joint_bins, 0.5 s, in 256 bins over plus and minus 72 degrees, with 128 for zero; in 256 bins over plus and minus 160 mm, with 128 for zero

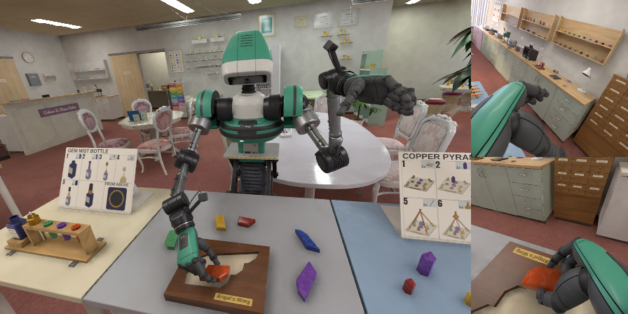R joints 49 10 -34 57 52 -49 21, 654 -12 61, -6 59 -81, 100 9 -1, 23, tips 15 21 124, 16 72 125, 6 45 63, -10 43 56, -22 42 51. L joints 47 27 4 122 4 -92 78, 549 349 487, 87 -24 -44, -36 -90 -23, 96, tips 15 12 123, 21 -106 124, 4 -106 125, -13 -107 122, -28 -104 102. Torso joints 326. Base. Camera 1053 173 579, -90 -23 -38, -22 97 -7

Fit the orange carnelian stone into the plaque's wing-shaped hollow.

128 127 128 127 128 129 128 19 128 128 128 128 128 128 128 128 128 128 128 128 128 128 128 128 128 128 128 128 128 128 255 128 128 128 128 128 128 128 128 128 128 128 128 128 128 128 128 128 128 128
